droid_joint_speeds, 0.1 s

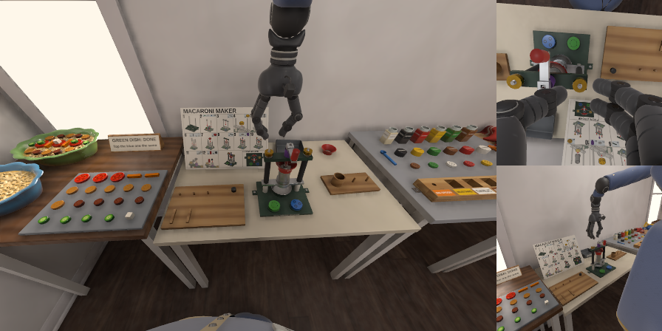R joints 141 22 -113 118 -65 40 85, 593 -7 327, 0 1 -100, -19 98 1, 32, tips 0 -28 176, 15 27 178, -15 26 178. Torso joints 544. Head 8 42. Camera 138 8 587, 74 10 -67, 14 -99 0

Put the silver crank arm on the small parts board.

[0.08, 0.28, -0.15, 0.13, -0.08, -0.03, -0.24, 0.79, 0.000, 0.000, 0.000, 0.000, 0.000, 0.000, 0.000, 0.000, 0.000, -0.003, 0.00, 0.00]
